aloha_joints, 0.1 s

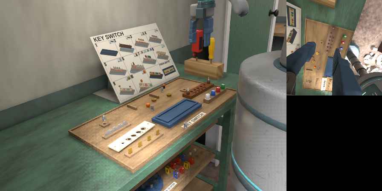R joints 13 40 101 -2 39 -122, 570 -135 222, -2 -2 -100, -94 -34 2, 53. Torso joints 363. Camera -243 485 442, 85 -35 -40, -41 -91 -6
[0.234, 0.705, 1.769, -0.038, 0.678, -2.125, 0.59, 0.363]

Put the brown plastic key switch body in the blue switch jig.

[0.234, 0.704, 1.768, -0.037, 0.681, -2.125, 0.59, 0.351]
